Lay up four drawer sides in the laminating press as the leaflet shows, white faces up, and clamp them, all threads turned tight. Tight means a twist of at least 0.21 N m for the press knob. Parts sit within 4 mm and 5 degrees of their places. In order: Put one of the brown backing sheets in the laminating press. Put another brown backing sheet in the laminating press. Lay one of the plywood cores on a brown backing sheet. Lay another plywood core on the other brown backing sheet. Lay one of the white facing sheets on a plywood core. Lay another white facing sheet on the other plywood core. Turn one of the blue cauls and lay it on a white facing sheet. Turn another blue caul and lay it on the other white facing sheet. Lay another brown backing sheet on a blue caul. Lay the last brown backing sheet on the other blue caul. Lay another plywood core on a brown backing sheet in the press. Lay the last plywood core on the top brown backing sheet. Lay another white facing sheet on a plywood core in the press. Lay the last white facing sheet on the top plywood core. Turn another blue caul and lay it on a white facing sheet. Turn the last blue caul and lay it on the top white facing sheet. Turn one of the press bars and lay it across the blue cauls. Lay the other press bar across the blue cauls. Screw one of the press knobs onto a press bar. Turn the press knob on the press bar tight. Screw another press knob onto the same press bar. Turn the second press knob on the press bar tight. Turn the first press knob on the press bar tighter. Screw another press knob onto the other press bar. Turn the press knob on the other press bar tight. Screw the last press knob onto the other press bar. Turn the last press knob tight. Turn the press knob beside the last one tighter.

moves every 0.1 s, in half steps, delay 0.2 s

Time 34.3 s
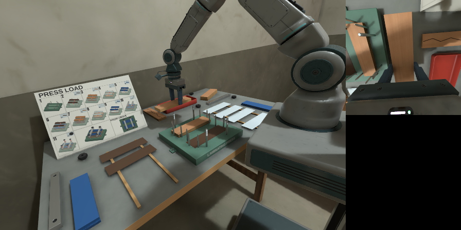C525 R497571446500600501440499580054e555456411

R562498407
R562498407
R562498407
R562500407498502498500
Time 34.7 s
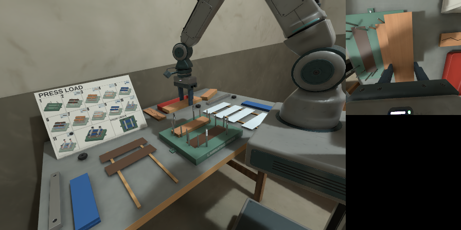C525 R509568427499600501440499580054e563445399

R564500407
R559504414
R550514426
R534524448
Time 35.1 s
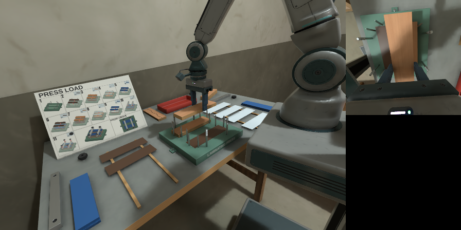C525 R522568408500600500441500581054e571438388

R518528472
R508522490
R502512498500500500500
R500502500
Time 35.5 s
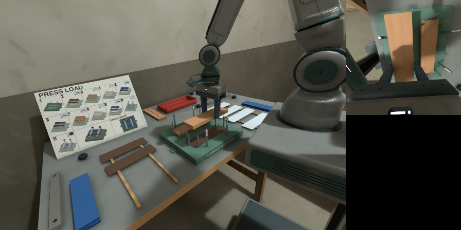C525 R530572397500600500441500581054e572437384

hold
hold
hold
R500514502
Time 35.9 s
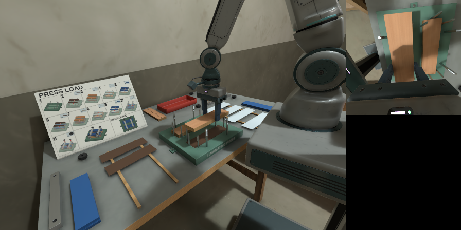C525 R530573396500600500441500581054e571438385

R502528502
R502546502
R500554500
R500556500
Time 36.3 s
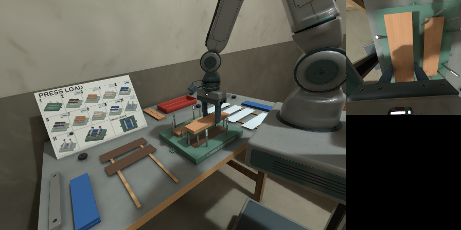C525 R530577397500600500441500581054e568439386

R500552500
R502540500
R502526500
R500512500
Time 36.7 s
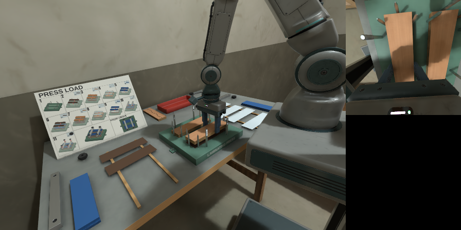C525 R530589397500600500441500581054e557445391

hold
hold
hold
R500500500500500500510
hold
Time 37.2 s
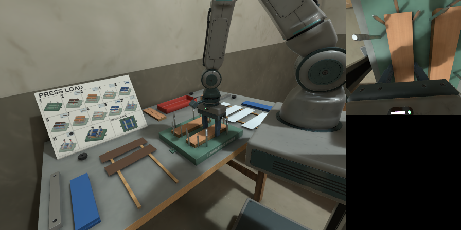C525 R530591397500600500441500581054e553448391

hold
hold
R500490500
R500478500
R500458500
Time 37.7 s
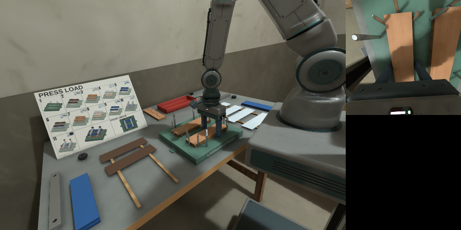C525 R530591397500600500441500581064e553448391

R502436502
R510422510
R525416523
R544430542
